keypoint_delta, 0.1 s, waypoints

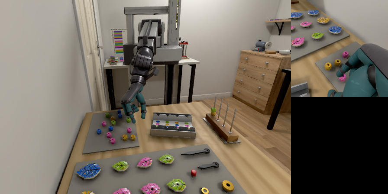R -34 312 513, 29 91 -30, -78 5 -62, 12, tips 15 26 122, 15 70 123, 6 36 87, -9 31 78, -18 32 70. Camera 372, -1 40 92, 100 2 0

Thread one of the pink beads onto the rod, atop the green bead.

R476506497492501492500499496t500499500i499501501m500499499r500500500l500501501
